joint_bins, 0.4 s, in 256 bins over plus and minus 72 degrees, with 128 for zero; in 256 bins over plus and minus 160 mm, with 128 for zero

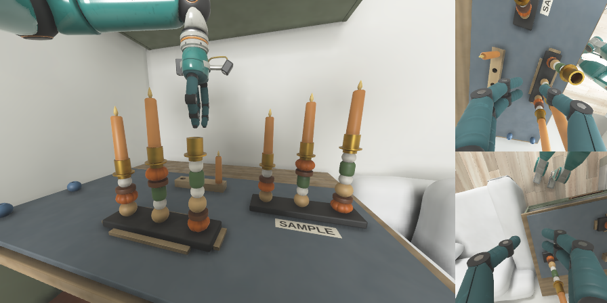R joints 127 57 -78 110 -63 91 150, 391 -70 294, 1 -1 -100, -36 93 -1, 34, tips 0 -26 146, 12 25 147, -12 25 147. L joints 78 104 -46 117 -69 95 -98, 373 378 248, -1 -1 -100, -72 -69 1, 26, tips 0 22 145, 12 -21 146, -12 -21 147. Torso joints 448. Base. Head 46 11. Camera 170 67 245, 68 70 -19, 72 -70 0

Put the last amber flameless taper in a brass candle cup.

128 128 128 128 128 128 128 69 128 128 128 128 128 128 128 128 128 123 110 123 98 110 127 95 53 128 128 128 128 128 128 128 128 128 128 128 128 128 128 128
